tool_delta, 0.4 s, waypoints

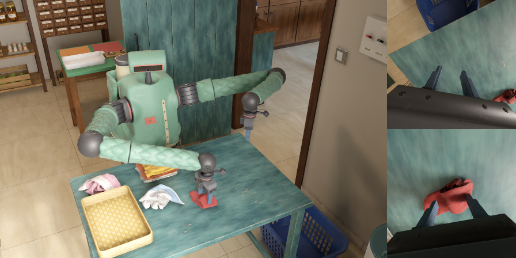R 44 1246 1363, -3 100 4, 54 5 -84, 66. L 277 1121 1689, 0 100 0, -20 0 -98, 44. Base. Camera 1282, 0 54 84, 100 1 0

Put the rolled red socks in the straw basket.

R500504492531500500497 L500500500 B500500500
